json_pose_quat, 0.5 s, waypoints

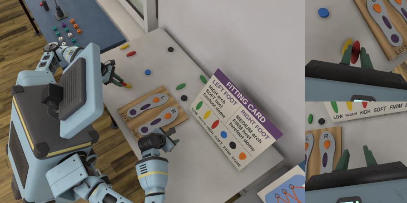R 516 -270 112, 68 8 -73, 12 -99 0, 39. L 467 188 71, 51 -40 -76, -63 -78 -1, 24. Base. Camera 198 -644 1237, 26 46 -85, 85 -53 -3
{"right": {"position": [0.516, -0.270, 0.112], "rotation": [0.020, -0.929, -0.055, -0.366], "gripper": 0.039}, "left": {"position": [0.467, 0.188, 0.071], "rotation": [0.111, 0.883, -0.316, 0.328], "gripper": 0.024}, "base": [0.000, 0.000, 0.000]}

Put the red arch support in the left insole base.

{"right": {"position": [0.516, -0.270, 0.111], "rotation": [0.021, -0.929, -0.055, -0.366]}, "left": {"position": [0.501, 0.032, 0.071], "rotation": [0.018, 0.935, -0.059, 0.350], "gripper": 0.015}}
